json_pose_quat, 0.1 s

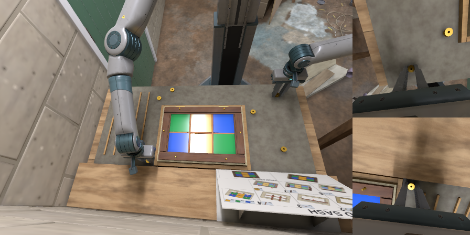R 688 -426 37, 0 0 -100, 0 -100 0, 23. L 326 194 38, -1 0 -100, 0 -100 0, 23. Base. Camera 880 -162 881, -44 -15 -89, -8 99 -13
{"right": {"position": [0.688, -0.426, 0.037], "rotation": [0.000, -1.000, -0.001, 0.002], "gripper": 0.023}, "left": {"position": [0.326, 0.194, 0.038], "rotation": [0.001, -1.000, -0.002, 0.003], "gripper": 0.023}, "base": [0.000, 0.000, 0.000]}

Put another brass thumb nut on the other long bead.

{"right": {"position": [0.688, -0.426, 0.050], "gripper": 0.000}, "left": {"position": [0.326, 0.195, 0.049], "gripper": 0.000}}
